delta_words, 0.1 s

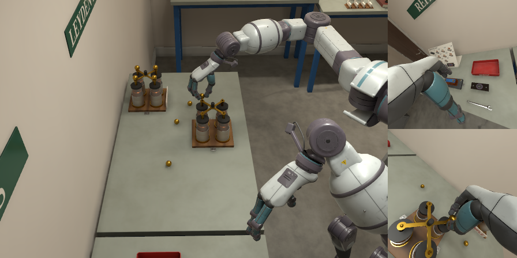R 25 1046 1459, 0 100 0, -97 0 -24, 16, tips 22 39 153, 30 76 154, 6 76 154. L 193 842 637, 0 100 0, 79 0 62, 119, tips 22 14 152, 30 -130 154, 6 -130 154. Base. Camera 1243, -1 65 76, 100 1 0

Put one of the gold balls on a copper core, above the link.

R down 6 close 15t501512497i500492498m500496499 L right 0 B500500500
